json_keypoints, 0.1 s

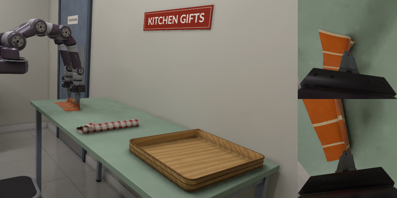R 466 -103 55, 0 0 -100, 100 0 0, 2. L 467 98 55, 0 0 -100, 100 -1 0, 2. Base. Camera -131 -1811 444, 57 80 -18, 82 -57 8
{"right": {"points": [466.5, -103.3, 175.0, 455.5, -103.3, 55.0, 477.4, -103.4, 55.0]}, "left": {"points": [467.7, 98.2, 175.1, 478.3, 97.6, 55.1, 456.4, 97.7, 55.1]}, "base": [0.0, 0.0, 0.000]}

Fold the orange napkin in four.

{"right": {"points": [486.8, -103.0, 157.4, 477.6, -103.0, 37.3, 497.6, -103.0, 37.5]}, "left": {"points": [487.6, 98.0, 158.4, 498.9, 97.3, 38.4, 477.5, 97.4, 38.3]}, "base": [0.0, -0.1, 0.000]}
